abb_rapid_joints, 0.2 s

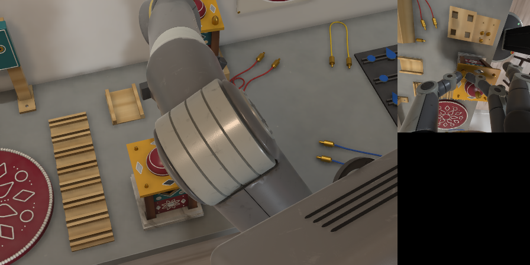R joints -62 29 -70 114 11 73 144, 506 39 1009, -5 0 -100, -99 11 5, 6, tips 0 -15 175, 30 95 176, 0 14 177, -30 95 176. Torso joints 740. Base. Camera -81 334 1931, 50 -29 -82, -49 -87 1
MoveAbsJ [-62.0,29.0,-70.0,114.4,10.5,72.9,143.5], vmax, fine, tool0;
g_MoveTo 5.8;
Set_thumb [0.0,-15.5,174.9];
Set_index [30.3,94.5,176.1];
Set_middle [0.0,13.6,176.9];
Set_ring [-30.3,94.5,176.1];
Set_torso [739.9];
Set_base [0.0,0.0,0.0];

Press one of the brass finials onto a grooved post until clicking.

MoveAbsJ [-61.3,29.5,-69.4,114.7,11.5,72.1,143.1], vmax, fine, tool0;
g_MoveTo 0.0;
Set_thumb [0.0,1.3,167.0];
Set_index [30.3,94.6,176.0];
Set_middle [0.0,-9.4,165.9];
Set_ring [-30.3,94.6,176.0];
Set_base [0.1,0.0,0.0];
